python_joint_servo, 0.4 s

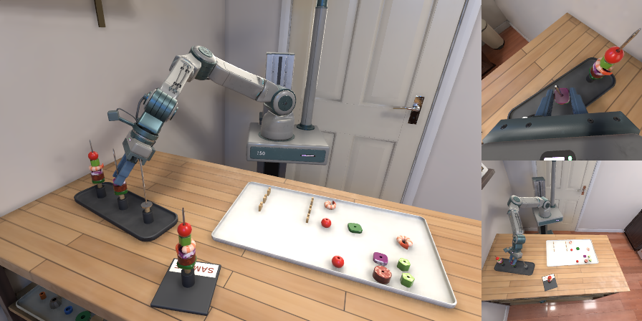R joints 68 63 66 78 -93 60 -107, 629 -452 107, 29 -50 -82, -86 -51 0, 32. Torso joints 546. Camera 1259 -88 471, -90 -5 -42, -7 100 3
arm.servo_j([1.190, 1.106, 1.152, 1.366, -1.619, 1.047, -1.862])
arm.gripper.move(0.032)
torso.move(0.546)

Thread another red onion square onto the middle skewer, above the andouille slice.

arm.servo_j([1.187, 1.108, 1.150, 1.363, -1.619, 1.045, -1.862])
arm.gripper.move(0.045)
